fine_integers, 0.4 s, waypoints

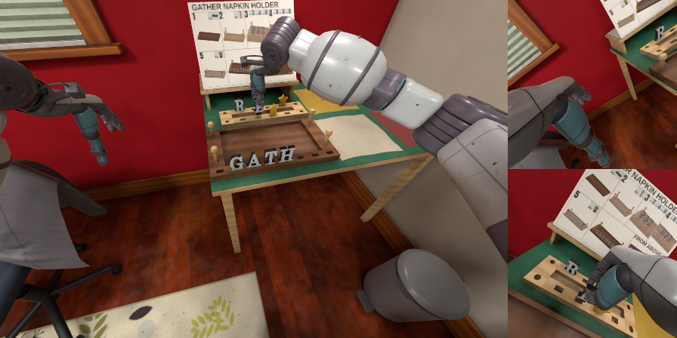R 915 -190 111, 7 0 -100, 100 2 7, 10, tips 21 41 153, 30 71 155, 6 73 155. L 731 279 135, 0 0 -100, -100 0 0, 119, tips 22 14 152, 30 -130 154, 6 -130 154. Base. Camera 257 -18 458, 65 -15 -75, -23 -97 0
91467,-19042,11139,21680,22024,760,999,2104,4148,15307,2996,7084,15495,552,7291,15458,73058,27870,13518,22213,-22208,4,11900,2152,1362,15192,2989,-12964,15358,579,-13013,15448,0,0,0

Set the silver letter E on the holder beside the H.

87798,-20455,13230,21684,22032,735,0,2223,5043,15041,2988,6488,15312,570,7069,15397,73049,27863,13524,22213,-22209,4,11900,2152,1362,15191,2989,-12964,15358,579,-13012,15448,10,3,0
